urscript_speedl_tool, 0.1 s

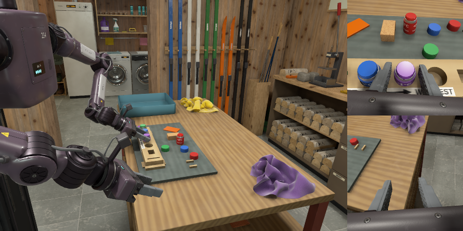R -50 381 492, 68 57 46, 56 1 -83, 45. L -120 494 1001, 82 55 17, 19 1 -98, 45. Base. Camera 1414, 0 36 93, 100 -1 0

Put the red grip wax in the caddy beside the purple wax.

speedl(in_tool([0.000, 0.000, 0.000, 0.00, 0.00, 0.00]), a=5) # right
rq_move(150) # right
speedl(in_tool([0.003, 0.003, -0.005, 0.00, 0.00, 0.00]), a=5) # left
rq_move(150) # left
set_base([0.000, 0.000, 0.00])
